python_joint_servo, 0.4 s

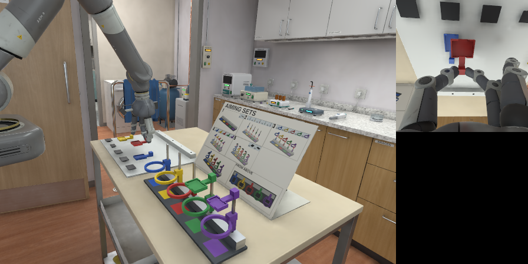R joints 14 29 17 115 -25 37 -71, 576 0 90, 11 0 -99, 26 96 3, 10, tips 0 -18 175, 30 103 173, 0 15 178, -30 98 175. Torso joints 785. Base. Camera -36 -833 431, 72 63 -29, 67 -74 5
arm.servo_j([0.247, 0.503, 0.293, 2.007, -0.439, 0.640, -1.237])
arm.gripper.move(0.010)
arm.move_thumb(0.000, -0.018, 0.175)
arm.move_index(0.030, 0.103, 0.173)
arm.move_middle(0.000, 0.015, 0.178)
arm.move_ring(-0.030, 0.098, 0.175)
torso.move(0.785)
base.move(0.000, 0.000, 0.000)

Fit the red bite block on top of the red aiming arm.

arm.servo_j([0.499, 0.395, 0.342, 2.066, -0.372, 0.688, -1.516])
arm.gripper.move(0.000)
arm.move_thumb(0.000, -0.001, 0.168)
arm.move_index(0.030, 0.109, 0.170)
arm.move_middle(0.000, -0.010, 0.166)
arm.move_ring(-0.030, 0.098, 0.174)
